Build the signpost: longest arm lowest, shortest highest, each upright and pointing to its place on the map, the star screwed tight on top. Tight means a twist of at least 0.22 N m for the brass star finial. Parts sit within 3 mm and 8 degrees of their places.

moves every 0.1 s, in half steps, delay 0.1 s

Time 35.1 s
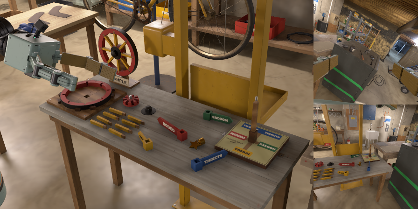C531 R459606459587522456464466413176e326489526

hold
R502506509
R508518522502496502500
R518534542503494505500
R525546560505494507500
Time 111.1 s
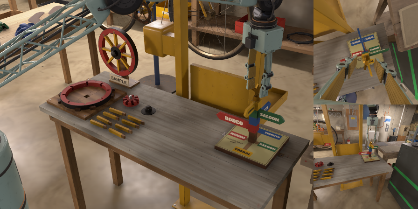C531 R586674562500600500549500413062e471573541

R500500500500418500500
R500500500500418500500
R500500500500418500500
R500500500500418500500
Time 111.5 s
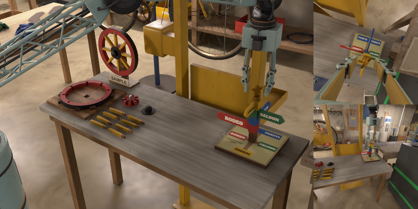C531 R586674562500600500590500457062e471573541

R500500500500418500500
R500500500500418502500
R500500500500418502500
R500502500500418500500
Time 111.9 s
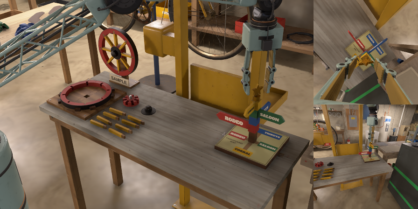C531 R586674562500600500598500517062e471573541

R500500500500418500500
R500498500500418500500
R500500500500418500500
R500500500500418500500
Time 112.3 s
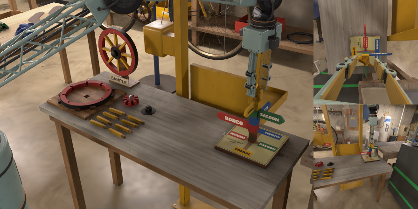C531 R586674562500600500570500572062e471573541

R500500500500418500500
R500502500500418500500
R500500500500418500500
R500500500500418500500
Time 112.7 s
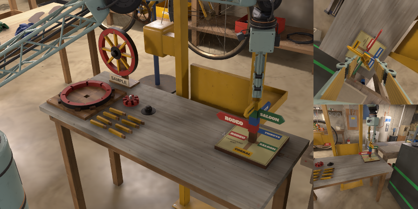C531 R586674562500600500507500600062e471573541

R500500500500418500500
R500498500500418500500
R500500500500418500500
R500502500500418500500
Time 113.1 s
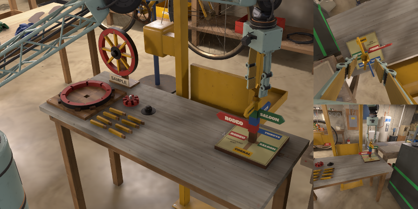C531 R586674562500600500454500589062e470573541

R500500500500418500500
R500500500500418500500
R500500500500418500500
R500500500500418500500
